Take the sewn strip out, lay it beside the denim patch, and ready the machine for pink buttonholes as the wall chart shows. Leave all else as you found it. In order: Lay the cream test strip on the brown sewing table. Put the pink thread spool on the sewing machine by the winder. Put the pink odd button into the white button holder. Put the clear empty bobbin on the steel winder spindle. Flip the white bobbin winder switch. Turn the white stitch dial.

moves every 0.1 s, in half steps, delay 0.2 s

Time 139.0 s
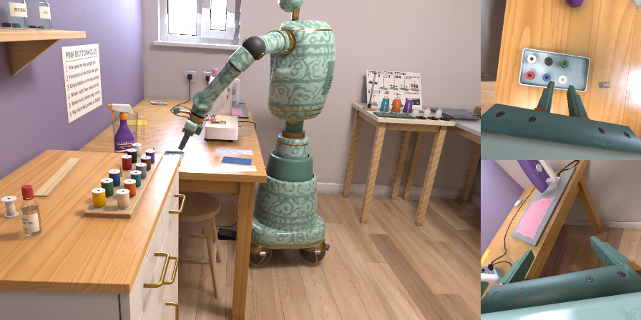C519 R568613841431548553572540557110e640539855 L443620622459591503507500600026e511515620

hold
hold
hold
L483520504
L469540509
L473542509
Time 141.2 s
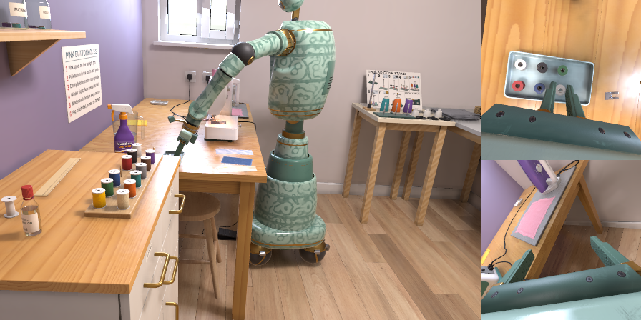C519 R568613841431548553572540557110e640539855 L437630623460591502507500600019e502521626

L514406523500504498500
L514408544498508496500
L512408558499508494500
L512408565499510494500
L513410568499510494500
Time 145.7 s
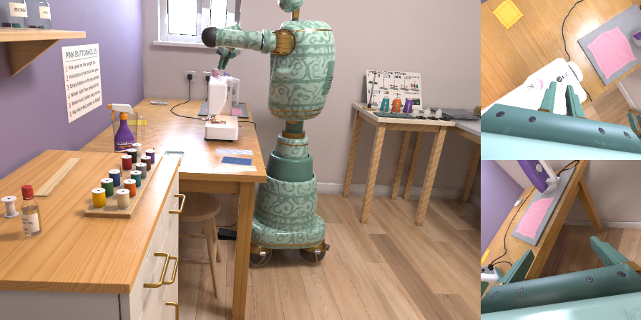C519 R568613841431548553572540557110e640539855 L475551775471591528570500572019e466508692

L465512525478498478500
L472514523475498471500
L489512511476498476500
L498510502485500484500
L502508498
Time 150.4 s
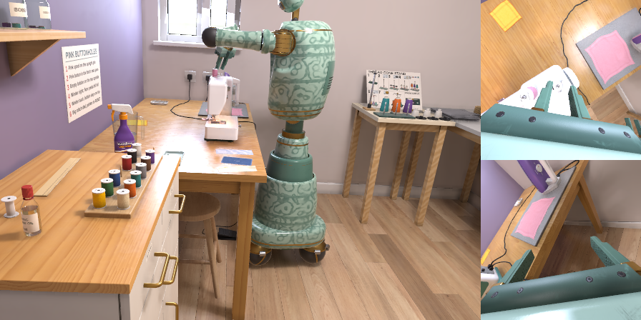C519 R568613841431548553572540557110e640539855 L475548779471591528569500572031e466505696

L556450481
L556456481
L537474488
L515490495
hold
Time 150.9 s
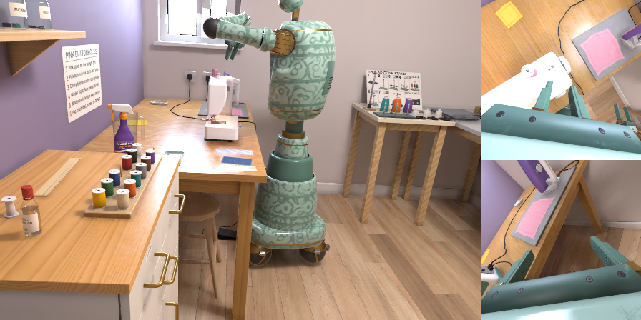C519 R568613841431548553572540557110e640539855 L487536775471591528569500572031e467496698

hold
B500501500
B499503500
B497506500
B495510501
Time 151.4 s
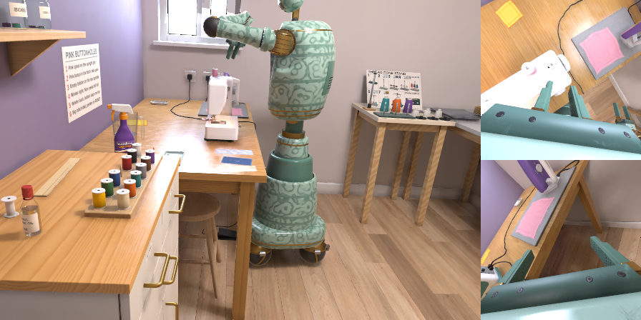C519 R568613840431549553572540557110e639539855 L487536775471592528569500572031e467496698

B493513501
B491516501
B490520502
B488523503
B487525503
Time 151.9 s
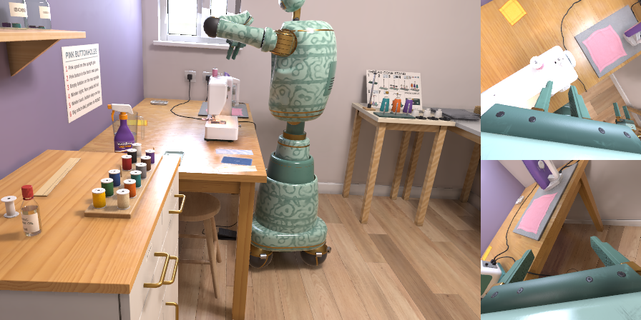C519 R568613832430549553571540557110e640539847 L488536766471592528569500573031e468496689

B485529503
B484532503
B482534503
B481537503
B480539504
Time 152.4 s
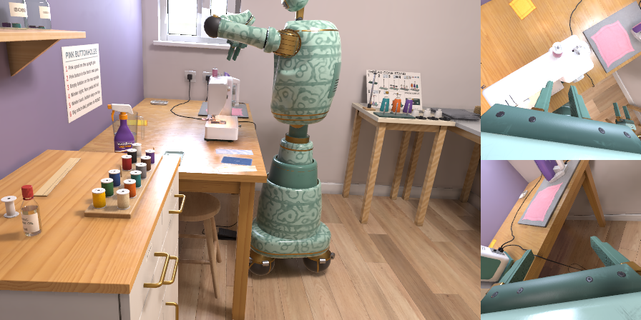C519 R569613814430549552571540558110e640539830 L489536748471592527568500573031e471496671

B479542504
B477543504
B476545504
B476547505
B475548505
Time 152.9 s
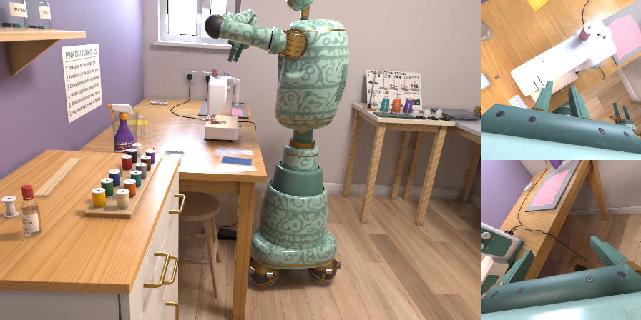C519 R570613790429549551570540559110e641539806 L492536722470592527567500574031e474496644

B474549505
B474550505
B474551505
B474551505
B473551505
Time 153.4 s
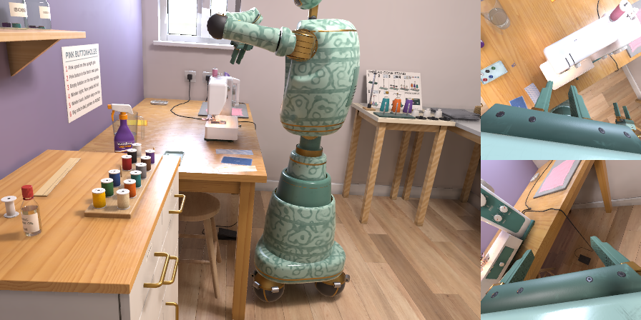C519 R572613760428548550569540561110e643539778 L495536691470592527565500576031e478496613

B473551505
B474551505
B474552505
B474551505
B474549505
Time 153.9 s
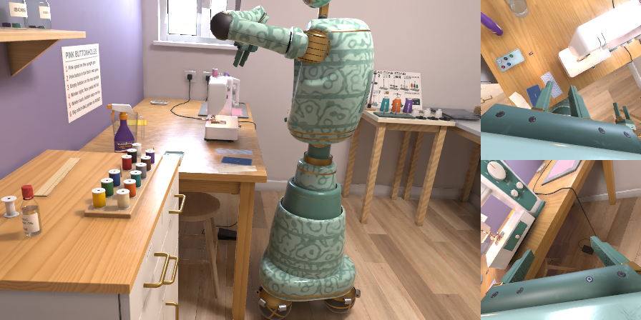C519 R574613730427549549568540562110e645539749 L498536659469592526564500577031e483496581

B475547505
B476546505
B477545505
B477544504
B478542504
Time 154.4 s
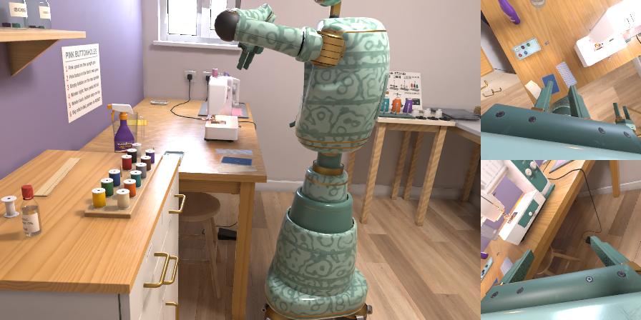C519 R577613702426548547567540563110e647539723 L502536630469592525563500578031e489496552

B480539504
B482536504
B482535503
B483532503
B485529503
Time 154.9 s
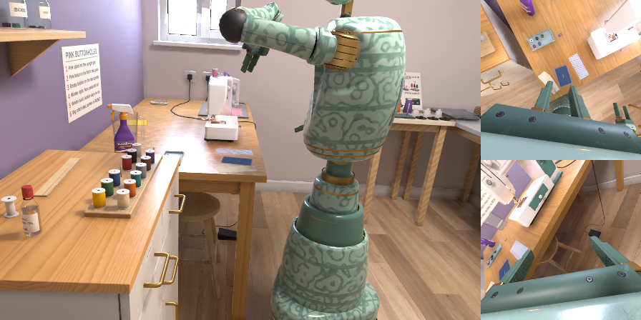C519 R580613679426549546566540564110e649539701 L506536606468592525562500579031e494496528

B487526503
B488523502
B490520502
B492516501
B493513501
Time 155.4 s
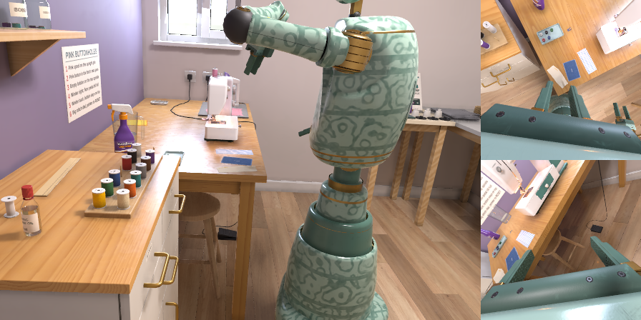C519 R582613664425548546565540565110e651539687 L508536591468591525561500579031e497496512

B494510501
B497507501
hold
B502504500
B506510500
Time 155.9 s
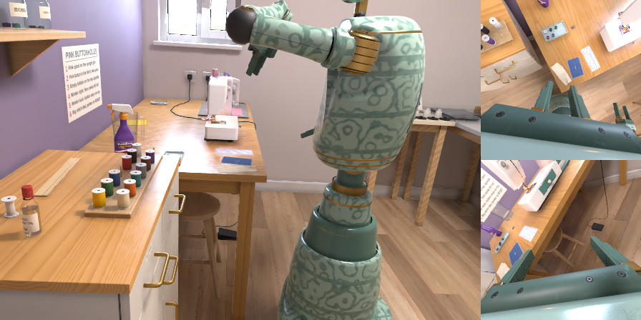C519 R582613659425548545565540565110e652539682 L509536585468591525561500580031e498496507

B511519499
B517527499
B522535499
B526542498
B529547498
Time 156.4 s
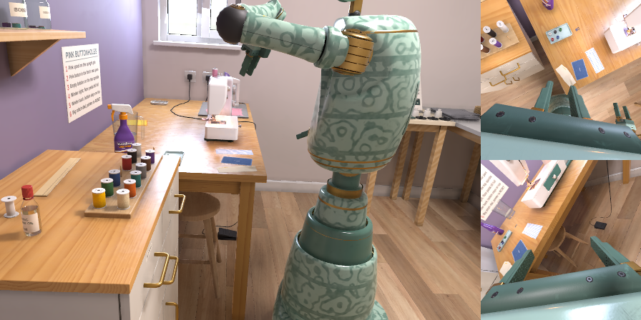C519 R573613651425548545565540565110e642539673 L500536577468591525561500579031e488496498

B532551498
B534554498
B534555498
B534554498
B533552498
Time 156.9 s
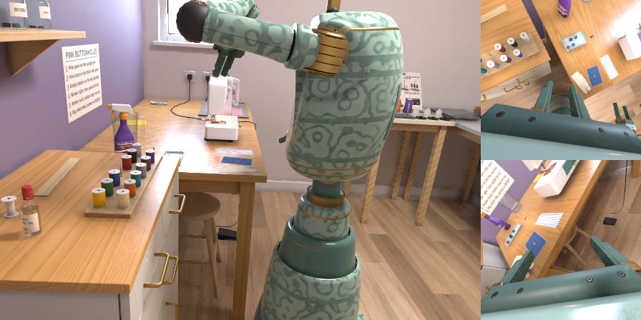C519 R550613630426549546566540564110e620539651 L476536556468592525561500579031e464496478

B530548498
B527544498
B523538499
B518530499
B513522499
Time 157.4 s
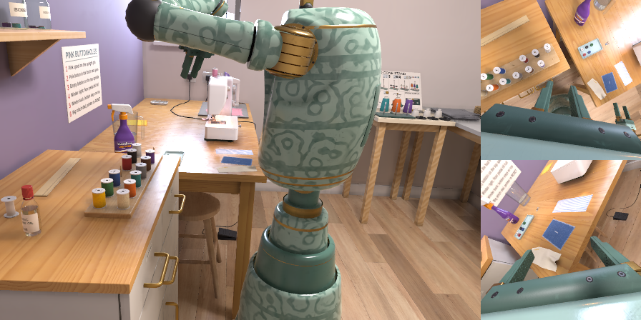C519 R529613611426549547566540564110e599539632 L455536538469592525562500579031e443496460

B508513500
hold
hold
hold
hold
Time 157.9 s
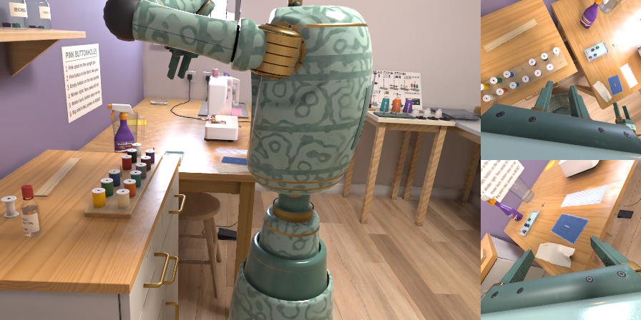C519 R524613606426548547566540564110e594539627 L450536534469592525562500579031e437496455

hold
L476524475500510500503
L454548454502522500505
L441560439502526500500
L441560437502526500500
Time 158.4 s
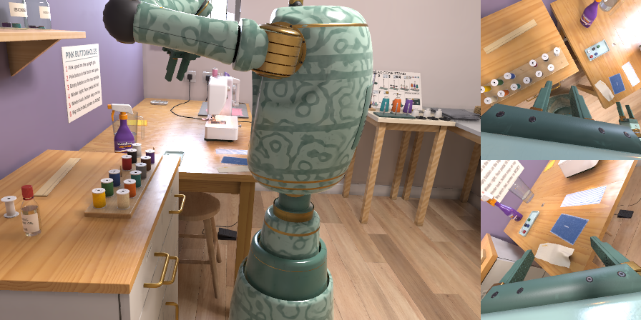C519 R524613606426548546566540564110e594539628 L446541529470591528568500574036e437501447

L442560442502526500500
L442560442502526502505
L442560440502524502500
L442560440502524500500
L442560442502526500500
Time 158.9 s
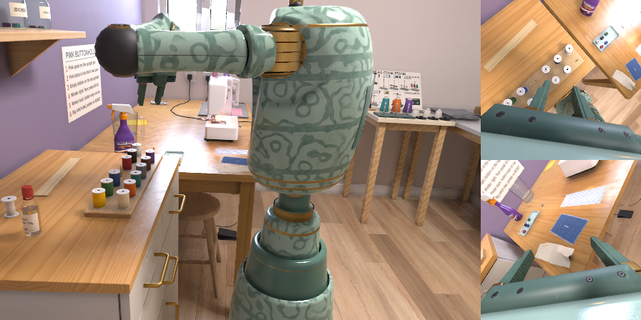C519 R524613606426548546566540564110e594539628 L430557513477591535583499556041e443514422

L442558442502526500504
L442556444502524500500
L438554443502522502500
L435550448502522502500
L430546450502520500500
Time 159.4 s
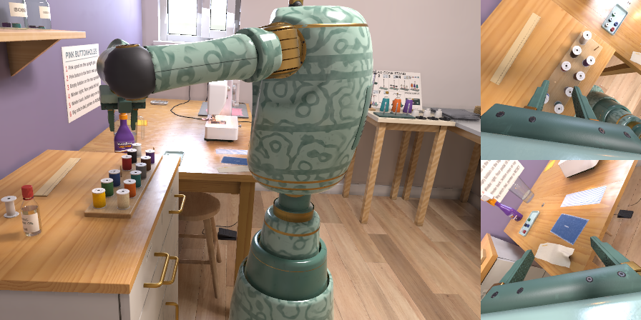C519 R524613606426548547566540564110e594539628 L415572498485590541593499536045e452520409

L425542455502520500500
L421540458502518502503
L416534463502516502500
L411530464500514502500
L410530468500514502500
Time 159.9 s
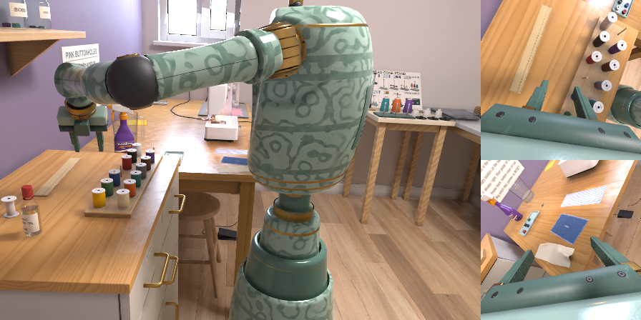C519 R524613606426548547566540564110e594539628 L395584486492589545598499519048e451524412

L416536473500512500500
L432554483500508500500
L449566490500504502500
L472548497
L490518500
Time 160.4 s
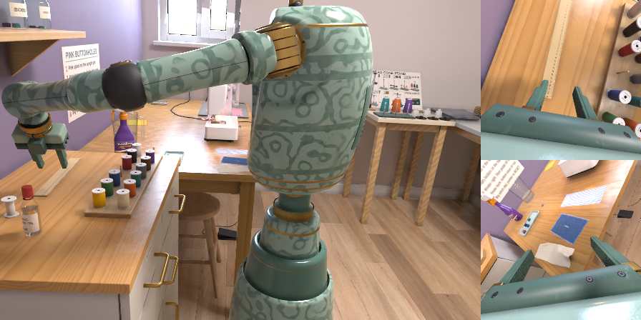C519 R524613606426549547566540564110e594539628 L375596479496589546599499510048e443530430

hold
hold
L488526498
L478552496
L484552497500498500500
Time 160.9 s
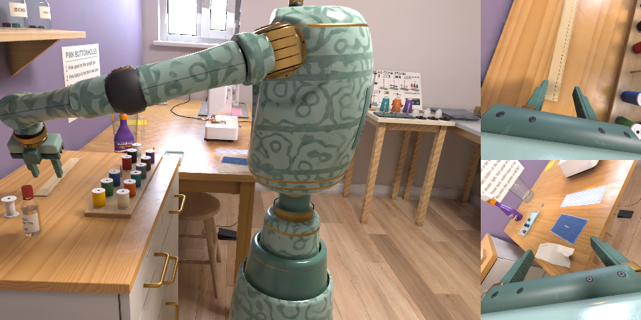C519 R524613606426548547566540564110e594539628 L373600478495589545599500510048e442532435

L494534499
L500522498
L502514500
hold
L500504502
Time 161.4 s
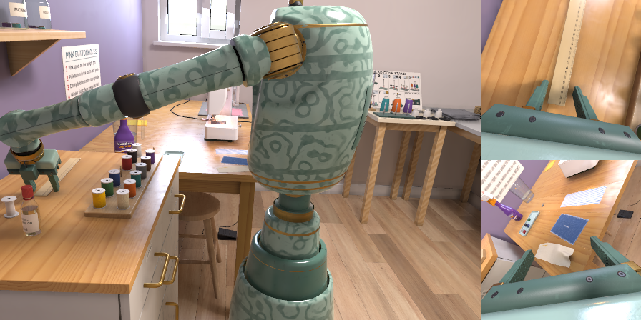C519 R524613606426548547566540564110e594539628 L371609478495589545599500511048e442536446

hold
L500504502500500500460
L500504502500502500460
L502504500500502498466
hold
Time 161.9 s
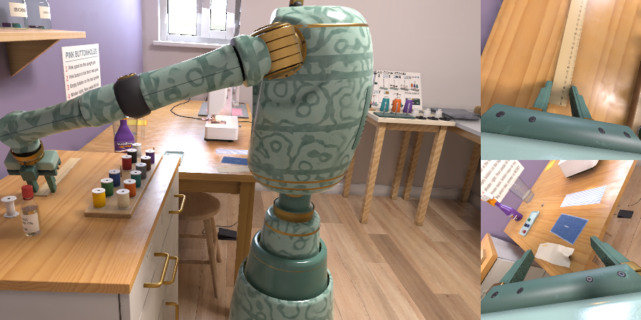C519 R524613606426548547566540564110e594539627 L371609478495589545599500511033e441536447

hold
L502504502500500500500
hold
hold
hold
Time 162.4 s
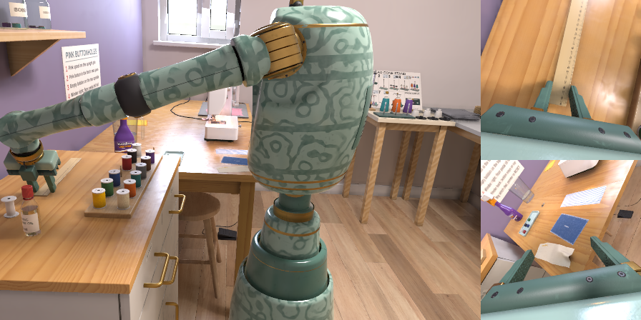C519 R524613606426548547566540564110e594539627 L371609478495589545599500511033e441536448

hold
L502480500
L504454501
L515424499
L533412500
L551414508
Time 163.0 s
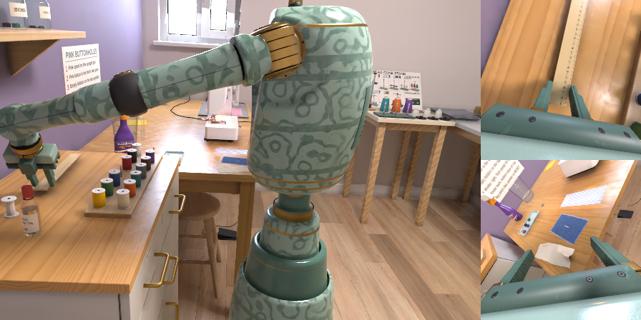C519 R524613606426548547566540564110e594539628 L372601478495589545599500511033e442532437

L568428517502500498500
L584448527504498499500
L596460531
L597462527506500499500
L590458518506500499500
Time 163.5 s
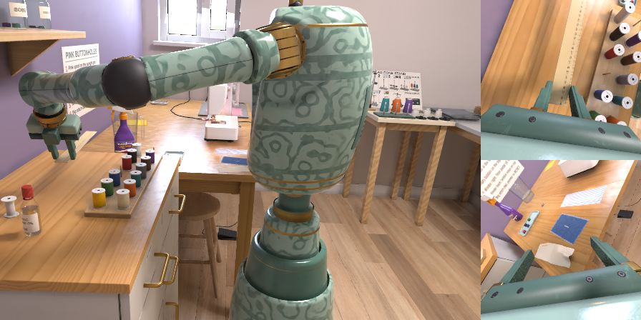C519 R524613606426548547566540564110e594539628 L390584484493588546599501512033e449524414

L581450504506498499500
L573442490508498500500
L562432475508498500500
L554426466508498500500
L545420456508498500500
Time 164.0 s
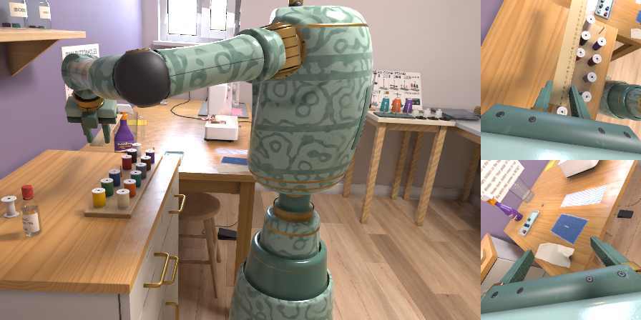C519 R524613606426548547566540564110e594539628 L410571484492585551599501514033e460519399

L541416447508496500500
L538412440510496500500
L536412440510498500500
L536412440508498500500
L534416443508498500500
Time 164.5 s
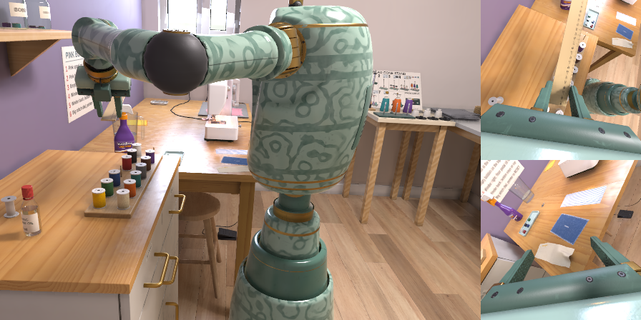C519 R524613606426548547566540564110e594539627 L421549470489581557598501518033e476511386

L521446463506498499500
L507478487
hold
hold
hold
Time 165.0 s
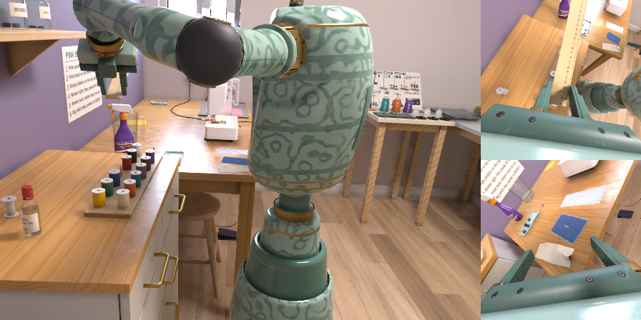C519 R524613606426548547566540564110e594539627 L426538463488579560598500519033e485508382

L502498498
B499499500
B497495500
B494489500
B490483501
